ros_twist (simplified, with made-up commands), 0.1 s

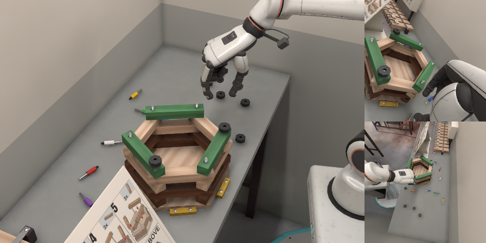R 466 -158 188, 1 0 -100, 95 32 1, 26, tips 21 33 176, 22 100 178, 9 62 105, -14 57 94, -30 55 85. Base. Camera 424 879 969, 11 -75 -65, -99 -15 0

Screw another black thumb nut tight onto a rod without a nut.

twist: {linear: {x: -0.167, y: -0.014, z: -0.180}, angular: {x: -0.01, y: 0.00, z: 0.95}}
gripper: {position: 0.026}
thumb: {thumb_x: 0.000, thumb_y: 0.000, thumb_z: 0.000}
index: {index_x: 0.000, index_y: 0.000, index_z: 0.000}
middle: {middle_x: 0.000, middle_y: 0.000, middle_z: 0.000}
ring: {ring_x: 0.000, ring_y: 0.000, ring_z: 0.000}
little: {little_x: 0.000, little_y: 0.000, little_z: 0.000}
cmd_vel: {linear: {x: 0.000, y: 0.000}, angular: {z: 0.00}}
